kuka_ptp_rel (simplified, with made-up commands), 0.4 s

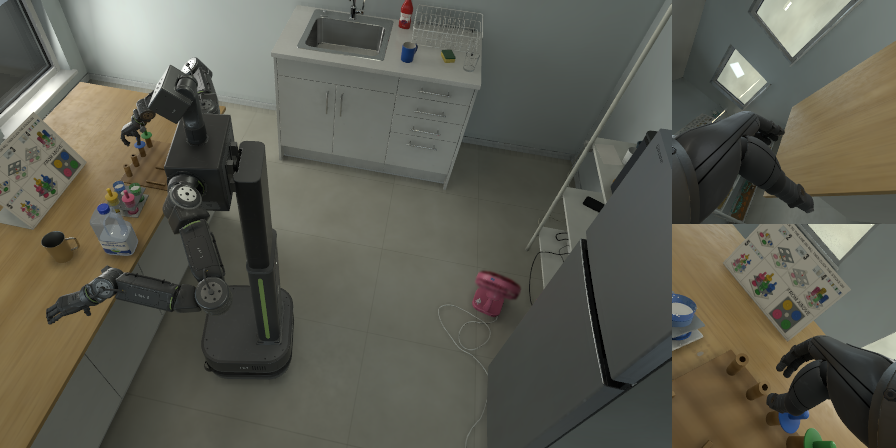R joints 88 77 -124 90 70 -19 27, 495 -464 156, 0 1 -100, 100 3 0, 30, tips 12 18 105, 20 61 105, 5 61 105, -9 34 55, -18 33 50. L joints -63 56 59 131 43 -45 38, 384 477 319, 33 8 -94, -91 -24 -34, 81, tips 12 8 104, 18 -87 105, 3 -88 106, -10 -88 102, -24 -87 86. Torso joints 924. Base. Camera -336 1173 1611, -4 -64 -77, -100 0 5

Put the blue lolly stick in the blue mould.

R: PTP_REL {A1 -6.17, A2 -1.66, A3 5.54, A4 -13.55, A5 30.09, A6 -0.13, A7 -30.45}
R: GRIP(29.9)
L: PTP_REL {A1 -0.06, A2 -0.10, A3 0.07, A4 0.03, A5 0.06, A6 0.05, A7 -0.09}
